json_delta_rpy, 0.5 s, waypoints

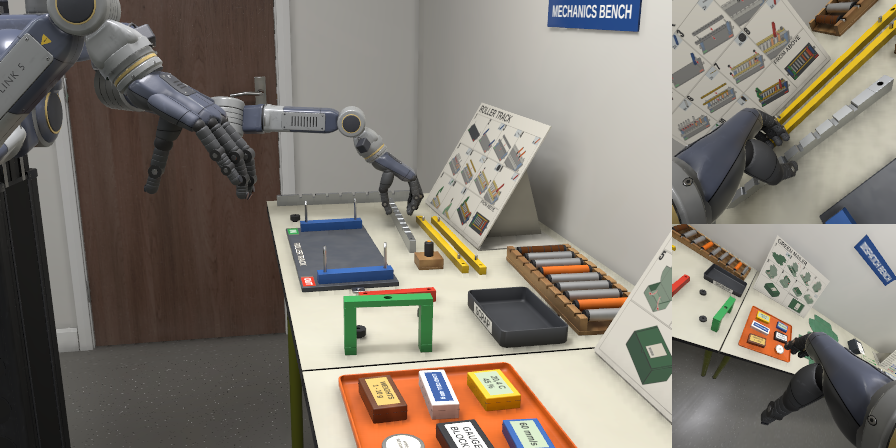R 419 -418 309, 0 0 -100, 100 0 0, 96, tips 15 -12 123, 21 106 124, 4 106 125, -13 107 122, -28 104 102. L 626 461 48, 0 0 -100, -100 -8 0, 34, tips 15 -22 125, 21 -71 125, 4 -71 125, -13 -72 122, -27 -74 109. Base. Camera 691 -1272 511, -12 95 -28, 99 12 -2

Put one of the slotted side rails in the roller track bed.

{"right": {"position": {"x": -0.1, "y": 0.0, "z": 0.0}, "rotation": {"roll": 0.1, "pitch": 0.0, "yaw": 0.0}}, "left": {"position": {"x": -0.1, "y": 0.4, "z": -13.1}, "rotation": {"roll": 0.1, "pitch": -0.1, "yaw": -0.1}, "grip": 0.26, "thumb": {"thumb_x": 0.0, "thumb_y": -5.0, "thumb_z": 0.0}, "index": {"index_x": 0.0, "index_y": 4.0, "index_z": 0.0}, "middle": {"middle_x": 0.0, "middle_y": 5.0, "middle_z": 0.0}, "ring": {"ring_x": 0.0, "ring_y": 5.0, "ring_z": 0.0}, "little": {"little_x": 0.0, "little_y": 6.0, "little_z": 0.0}}, "base": {"forward": 0.0, "left": -0.1, "turn_left": 0.0}}
